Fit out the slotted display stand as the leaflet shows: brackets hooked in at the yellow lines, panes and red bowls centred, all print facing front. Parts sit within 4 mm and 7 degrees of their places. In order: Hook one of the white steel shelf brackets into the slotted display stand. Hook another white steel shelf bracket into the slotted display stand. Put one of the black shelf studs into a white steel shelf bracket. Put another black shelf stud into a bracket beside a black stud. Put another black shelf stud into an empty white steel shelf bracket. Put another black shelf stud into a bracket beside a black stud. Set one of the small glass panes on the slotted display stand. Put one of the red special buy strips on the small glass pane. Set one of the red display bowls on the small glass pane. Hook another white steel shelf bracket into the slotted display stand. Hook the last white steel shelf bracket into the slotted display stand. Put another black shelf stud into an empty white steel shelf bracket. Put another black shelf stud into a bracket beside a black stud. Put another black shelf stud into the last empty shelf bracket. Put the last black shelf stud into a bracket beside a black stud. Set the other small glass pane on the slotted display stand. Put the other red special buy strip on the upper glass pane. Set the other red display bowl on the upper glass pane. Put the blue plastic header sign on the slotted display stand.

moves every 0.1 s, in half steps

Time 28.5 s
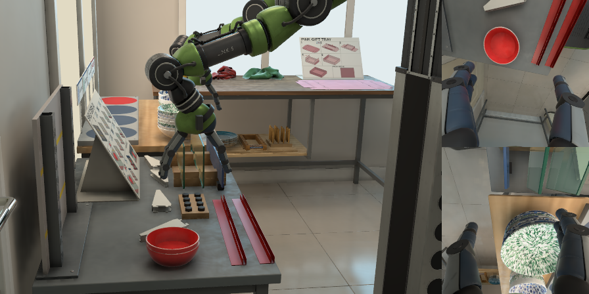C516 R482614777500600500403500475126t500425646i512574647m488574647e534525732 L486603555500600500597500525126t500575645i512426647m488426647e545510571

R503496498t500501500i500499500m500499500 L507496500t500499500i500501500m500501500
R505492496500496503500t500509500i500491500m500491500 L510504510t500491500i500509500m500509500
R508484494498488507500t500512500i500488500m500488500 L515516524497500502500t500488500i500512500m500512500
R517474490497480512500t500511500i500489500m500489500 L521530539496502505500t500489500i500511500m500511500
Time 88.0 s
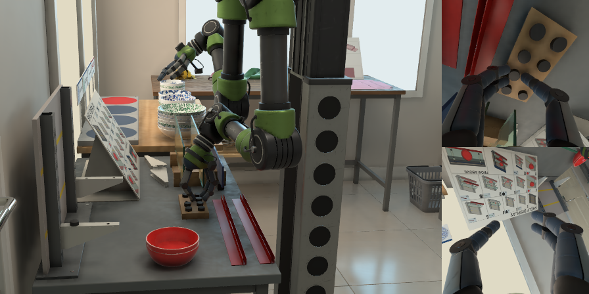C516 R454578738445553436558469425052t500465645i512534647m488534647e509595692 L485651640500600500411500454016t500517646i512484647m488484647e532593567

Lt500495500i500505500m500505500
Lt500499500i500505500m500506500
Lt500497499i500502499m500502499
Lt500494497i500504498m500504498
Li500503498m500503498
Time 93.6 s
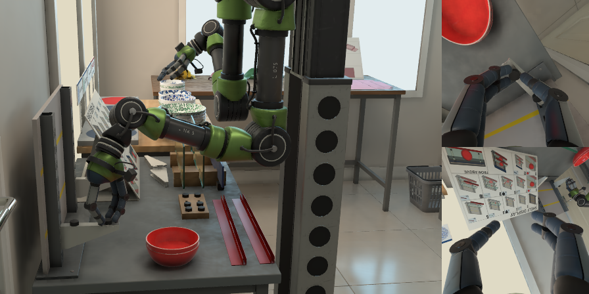C516 R453578737445553436558469425052t500465645i512534647m488534647e509595693 L436630548500600500439500421015t500517646i512485647m488485647e528595584

Li500497500m500497500
hold
L502496499m500499500
L503482500
L505468506m500501500
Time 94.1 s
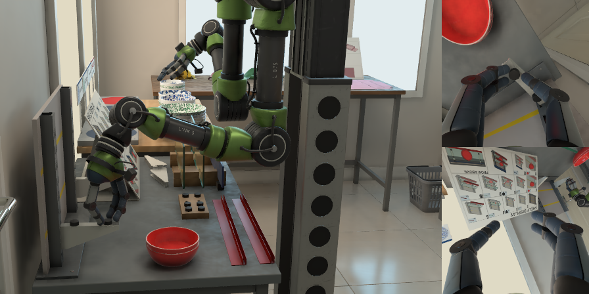C516 R453578737445553436558469425052t500465645i512534647m488534647e509595693 L436629548500600500439500421019t500519646i512483647m488482647e528595584

L515464524
L529474546499502498500i500501500
L546488576
L557502597499504498500
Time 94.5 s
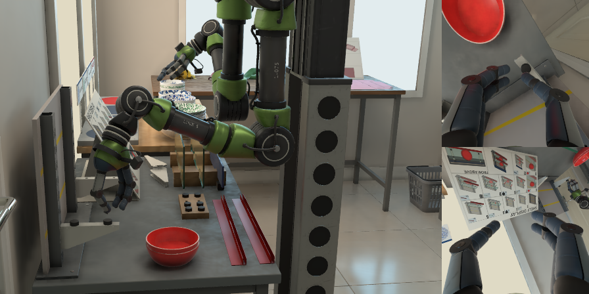C516 R453578737445553436558469425052t500465645i512534647m488534647e509595693 L440624555500600499439500421018t500519646i512483647m488483647e532594584

L565512611499506498500
L567520615
L570524615502506499500
L570526612502506499500
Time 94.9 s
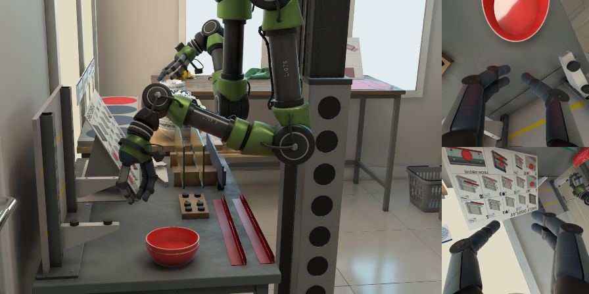C516 R454578738445553436558469425052t500465645i512534647m488534647e509595693 L452627575500600498436499423018t500519646i512483647m488483647e546592581

L570526612502508499500
L570528612502508499500
L572528614503508498500
L572530614503508498500
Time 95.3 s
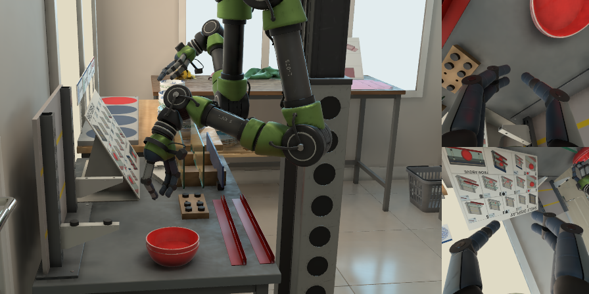C516 R454578738445553436558469425052t500465645i512534647m488534647e509595693 L464632595500600498433499426018t500519646i512483647m488483647e551590571

L573530613504508499500
L573530613503508500500
L575530611503508500500
L572534608504508499500
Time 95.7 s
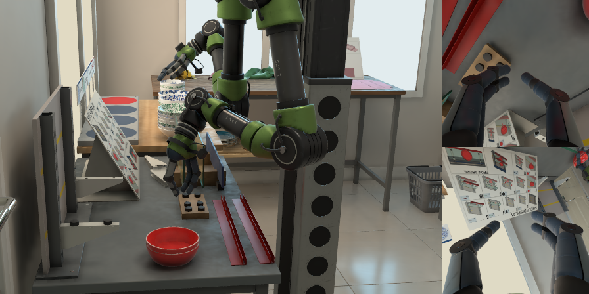C516 R454578737445553436558469425052t500465645i512534647m488534647e509595693 L476637615499600499429499430018t500519646i512483647m488483647e544590562

L566540596
L555544581502506499500
L538546554502504499500
L520540530
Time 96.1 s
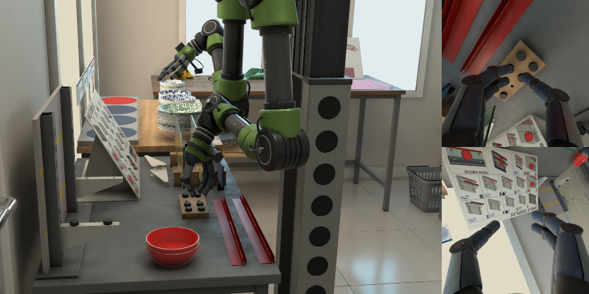C516 R453578738445553436558469425052t500465645i512534647m488534647e509595693 L486644629499600499426499432018t500519646i512483647m488483647e535592563

L507528510
hold
hold
L502500499
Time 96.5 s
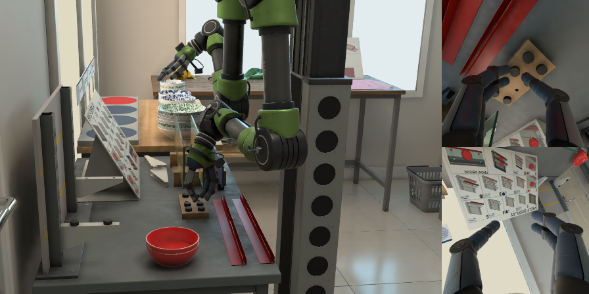C516 R454578738445553436558469425052t500465645i512534647m488534647e509595693 L487648631500600500426500432018t500519646i512483647m488483647e534592564

hold
L502500499
L499508498
L499518498
L499522498
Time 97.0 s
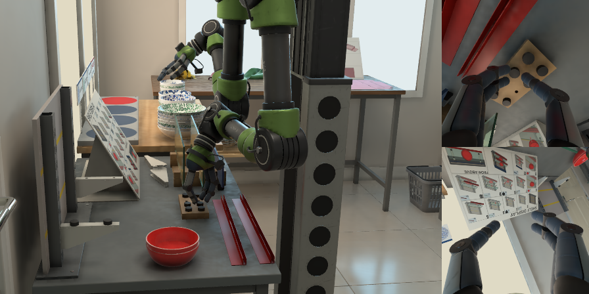C516 R454578738445553436558469425052t500465645i512534647m488534647e509595693 L487650631500600500426500432018t500519646i512483647m488483647e535592564

L499522498
hold
L502506499
Lt500495500i500505500m500505500
Lm500506500
